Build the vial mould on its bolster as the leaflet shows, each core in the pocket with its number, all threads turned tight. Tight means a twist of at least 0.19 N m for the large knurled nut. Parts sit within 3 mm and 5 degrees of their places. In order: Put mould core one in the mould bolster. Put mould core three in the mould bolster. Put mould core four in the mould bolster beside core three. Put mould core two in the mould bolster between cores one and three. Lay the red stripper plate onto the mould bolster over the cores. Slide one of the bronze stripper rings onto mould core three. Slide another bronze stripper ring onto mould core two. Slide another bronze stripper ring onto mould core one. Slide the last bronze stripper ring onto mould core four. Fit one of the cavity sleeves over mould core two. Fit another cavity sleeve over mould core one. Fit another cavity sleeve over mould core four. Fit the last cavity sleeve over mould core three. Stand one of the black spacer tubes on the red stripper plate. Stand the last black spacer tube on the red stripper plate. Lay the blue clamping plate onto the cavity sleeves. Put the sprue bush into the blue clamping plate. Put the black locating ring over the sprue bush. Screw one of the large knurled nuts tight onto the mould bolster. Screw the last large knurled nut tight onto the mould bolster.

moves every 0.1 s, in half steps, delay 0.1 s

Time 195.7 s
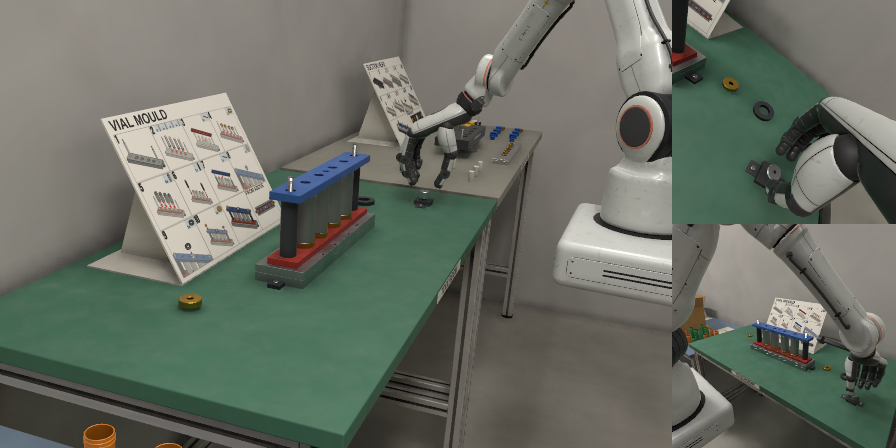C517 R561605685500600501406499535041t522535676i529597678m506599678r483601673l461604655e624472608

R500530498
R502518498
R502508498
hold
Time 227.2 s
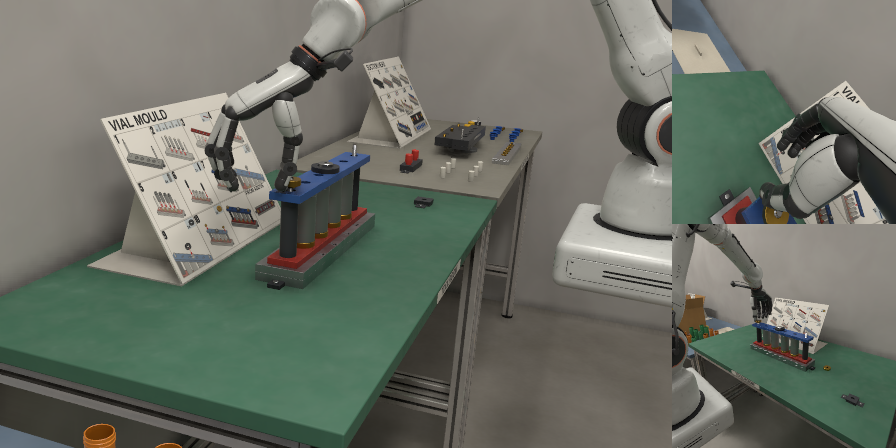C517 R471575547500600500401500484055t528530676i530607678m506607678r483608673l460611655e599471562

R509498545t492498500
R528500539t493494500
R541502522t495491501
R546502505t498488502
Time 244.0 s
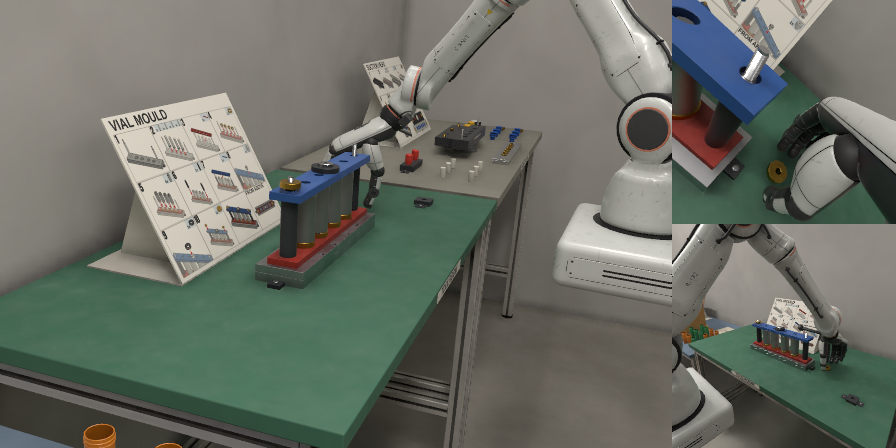C517 R514612657499600501402499519054t521528677i529604678m506603678r482605672l461606655e604478602

R502518502t500510500i500487500m500487500r500489500l500488500
R502508500500500500500t500510500i500494500m500494500r500490500l500495500
Rt500499500i500499500m500499500r500495500l500495500
Rt500503499i500497499m500498499r500493500l500494500
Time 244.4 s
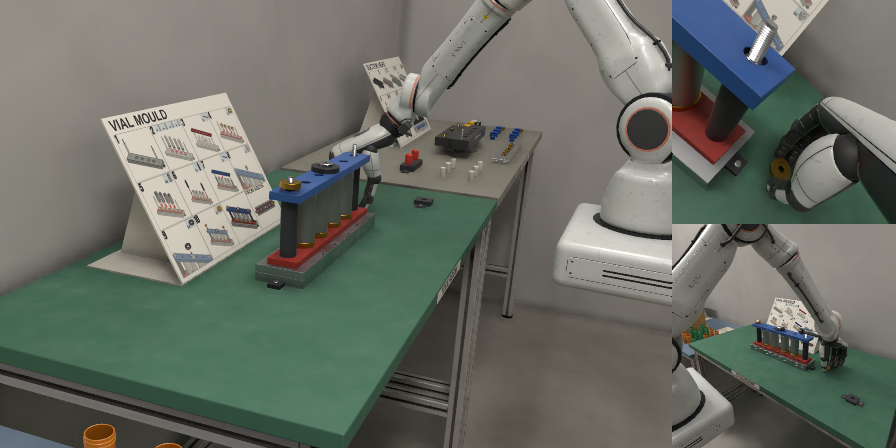C517 R515615657500600501402499519029t521540677i529590678m506590679r482590672l461593655e602480604

Rt501509497i500493498m500496498
Rt501516496i500490497m500493498r500495500l500496500
hold
Rt500508498i500494499m501496499
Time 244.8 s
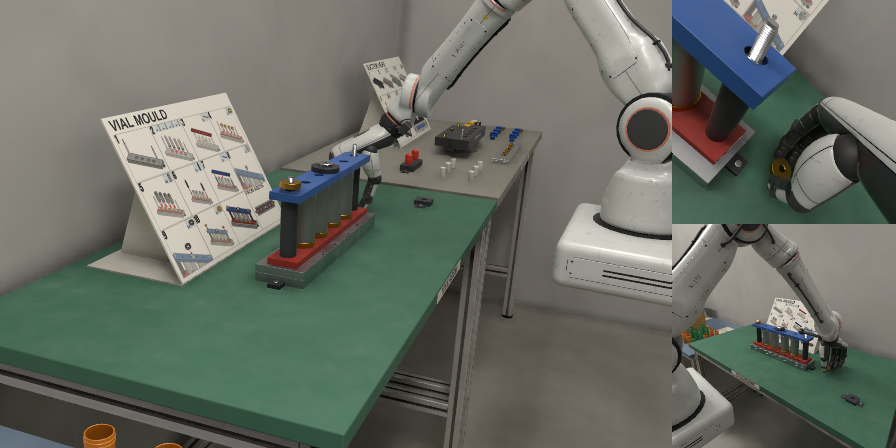C517 R515615657499600501402499519026t522542676i530588677m505589678r482584673l461586655e602480604

hold
hold
R502494498
R503476495
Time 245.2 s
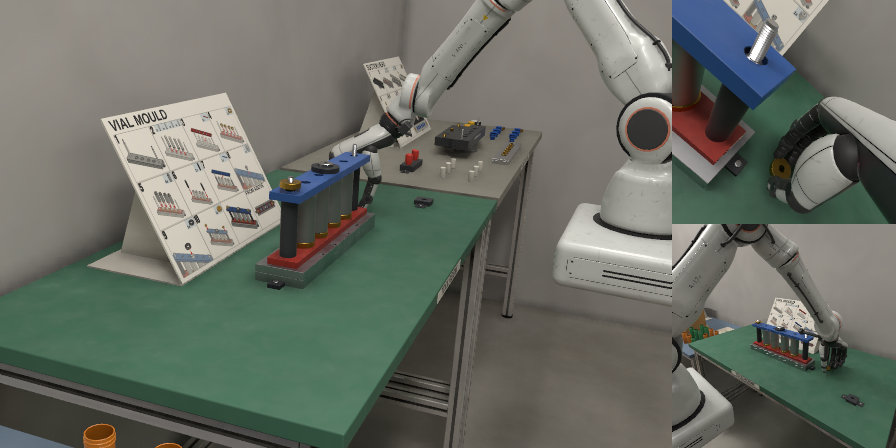C517 R515615657499600501402499519026t522541676i530588678m506589678r482584672l461586655e602480604

R502452491
R501424485500502500500t501510498m500495498
R500406478500504500500
R500398471500504500500t501511497i499494498
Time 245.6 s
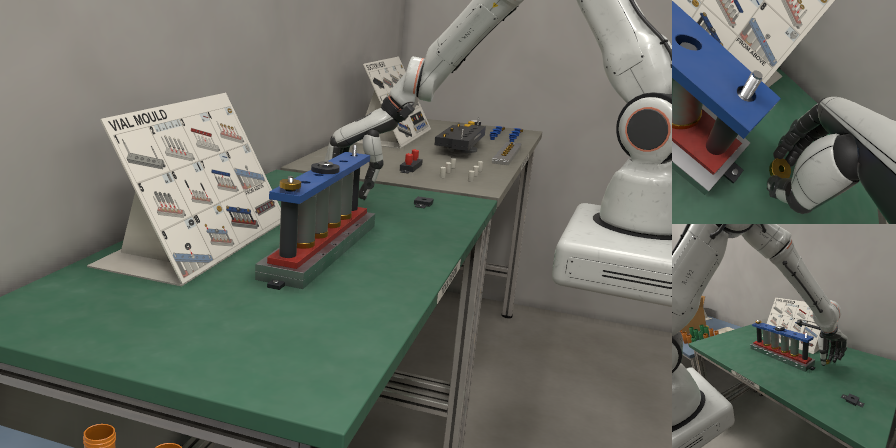C517 R515603655499600501402499520026t522541676i530588678m506589678r482584672l461586655e606475600

R502396467500504498500t501513497i499493498
R499394465500506498500t501514497i499492498
R499392464498506498500t501515497i500491498m500493498r500498500l500499500
R501400453498506498500
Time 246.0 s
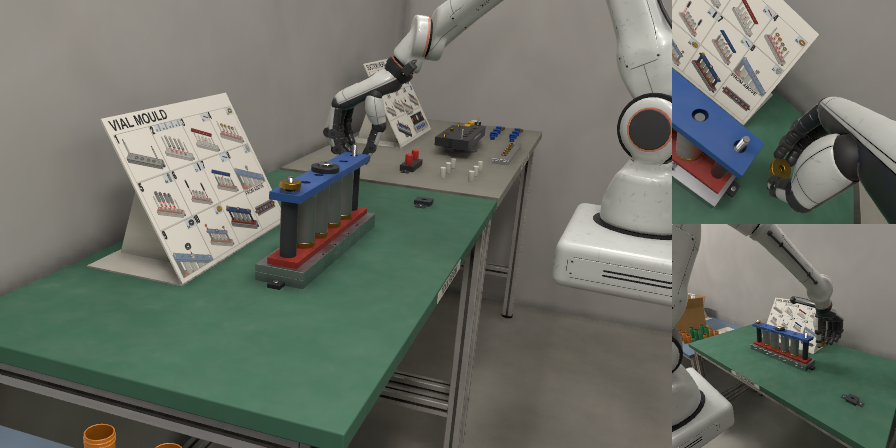C517 R515581648499600501403499524026t522542676i530588678m506589678r482584672l461586655e616467588

R501412443500508498500
R503442432500510498500t500512497
R502472430500512500500t500510497i499493498m500495498
R500500447500508500500t500508498i499494498
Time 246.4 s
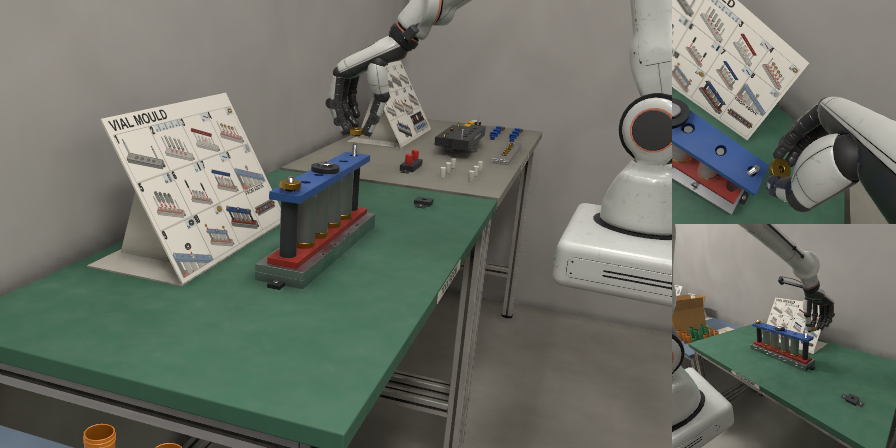C517 R515566635499600501405499531025t522541676i530587678m505589678r482582672l461585655e626462577

R500512469498504498500t500507498i499495498
R502512487498502498500m501496499
Rt500509498
Rt500511498i500495499
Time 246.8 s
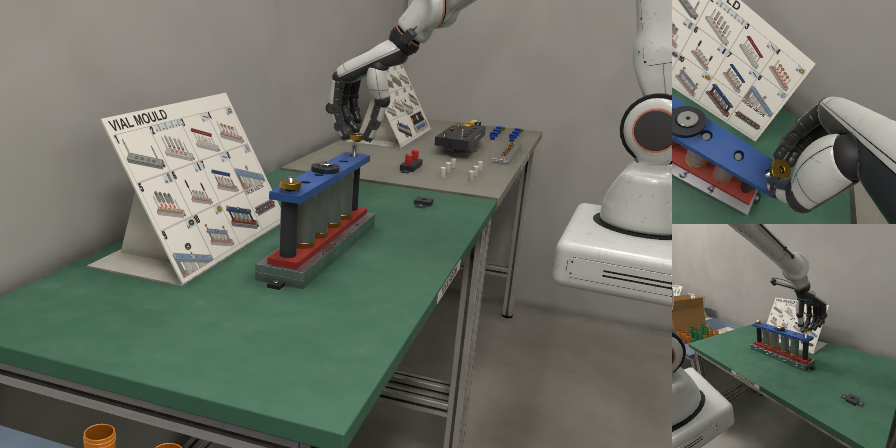C517 R515568629499600501406499534026t522540676i530587678m506588678r482582672l461585655e628461574

R502498500t500512497i500494498m500495498
hold
Rt500510498
hold
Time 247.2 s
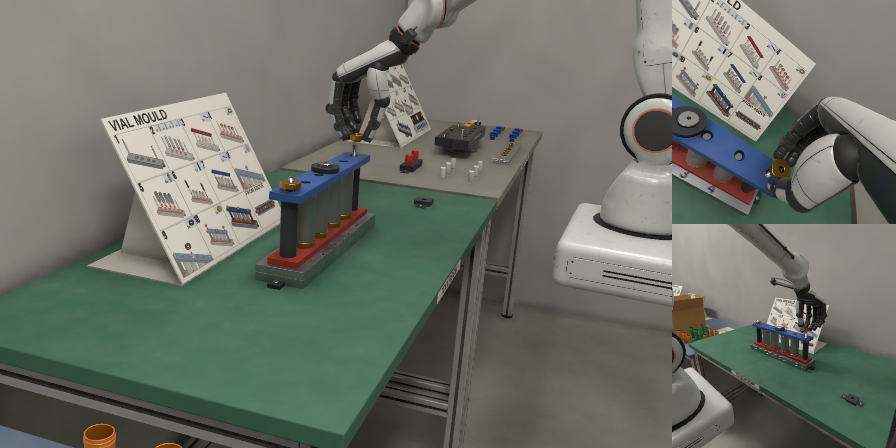C517 R514568629499600500406499534026t522541676i530587678m505588679r482582672l461585655e628461574

R502498502t500511497
hold
hold
hold
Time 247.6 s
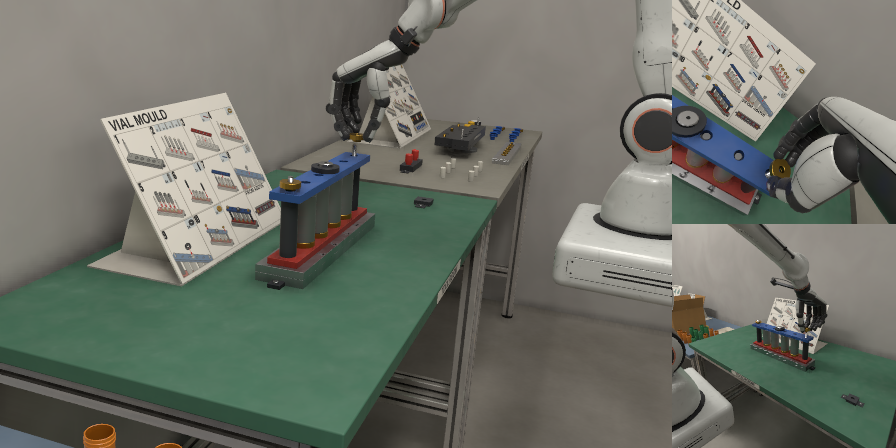C517 R515568629499600500406499534026t522541676i530587678m505588678r482582672l461585655e628461574

R500500500t500512497
R498502500504500499500
R498506500504500497500
R500508500
R500510500
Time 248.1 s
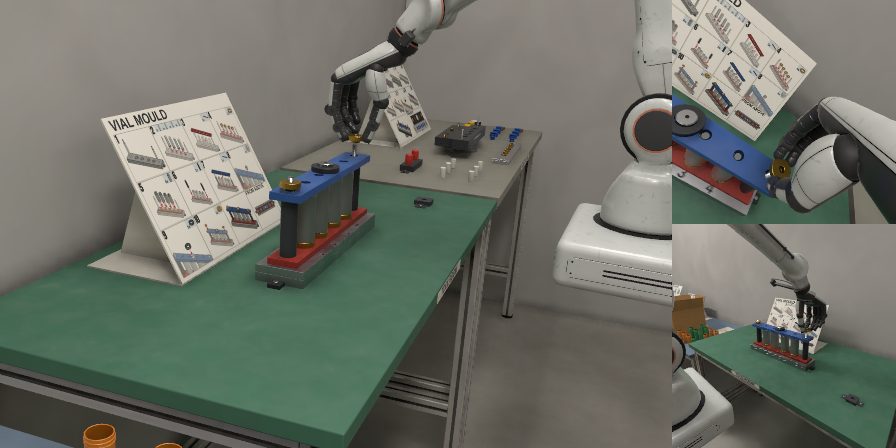C517 R514569629500600502406500534026t522541676i530587678m505588678r482582672l461585655e627461574

R502510500
R504510499
R502508500
R502510500
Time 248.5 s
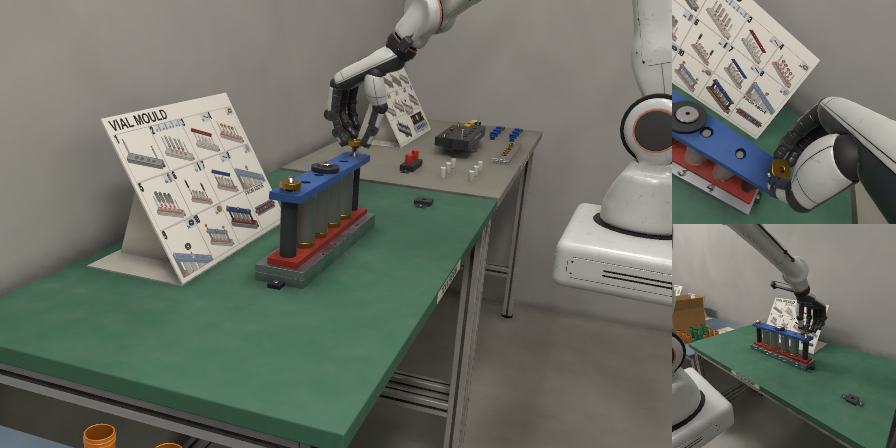C517 R514571629501600502406500534026t522541676i530587678m505588678r482582672l461585655e626461575

R502510500
R502508502
R502506502
hold
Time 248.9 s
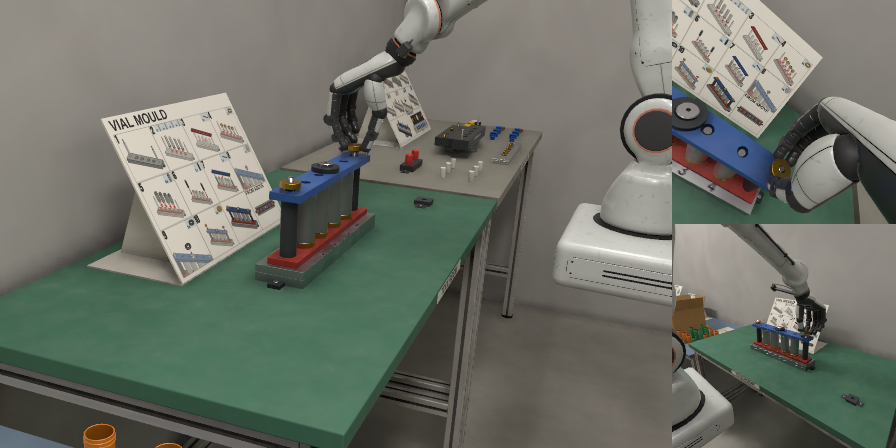C517 R514574629501600502406500534026t522541676i530588678m505589678r482582672l461585655e625462575

R504502499t500513497i499493499m501494498
hold
hold
R500504502498500500500t500508499i500496499m500496499
R497504505496500503500t500501500i500499500m500499500
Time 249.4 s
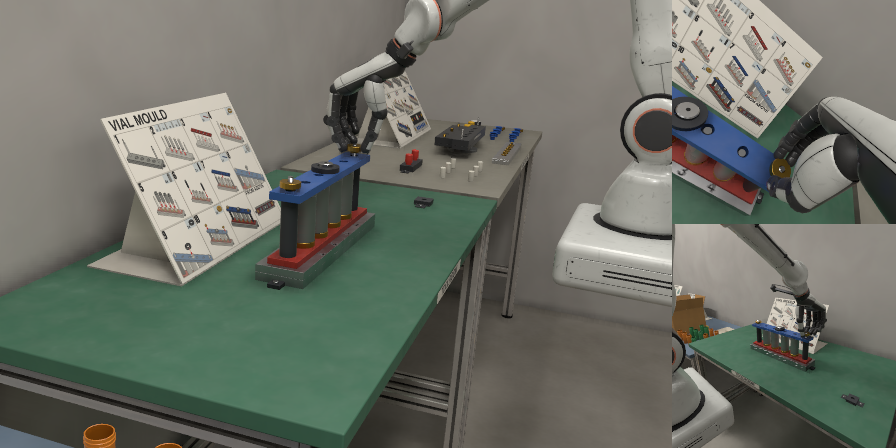C517 R514574629500600502406500534026t522541676i530587678m506588678r482582672l461585655e625461575

R489504508t500500499i500501500m500501500r500501500l500501500
R482504510t500500499i500503500m500503500r500502500l500502500
R469504498t499502499i500504500m500504500r500503500l500503500
R458502486t499504499i500504500m500503500r500503500l500503500
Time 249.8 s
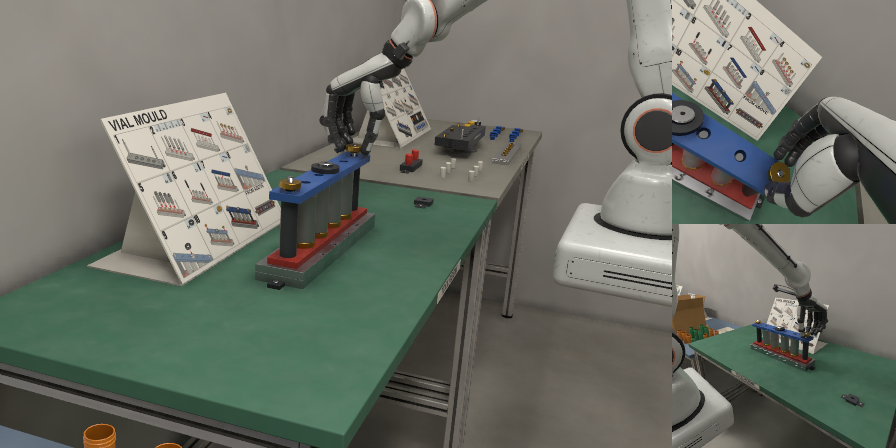C517 R511575630500600500406500535038t522531677i530589678m506590678r482583672l461586655e623462577

R453500489t500505499i500509500m500508500r500510500l500510500
R452498504t500503499i500513500m500513500r501512500l499518500
R462496524t497499499i500514500m500514500r500518500l499519500
R475496536t496497499r500514500l501513500
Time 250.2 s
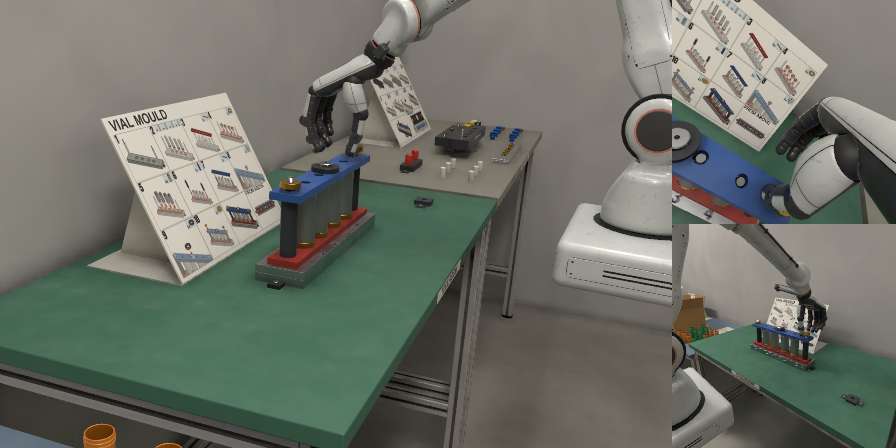C517 R502575629500600500406500535054t525527677i530601678m506602678r483595672l460602655e617464579

R494496542t493498499r499509500
R513496546t489498499r500504500
R534498538t487494500
R547502521t487489501
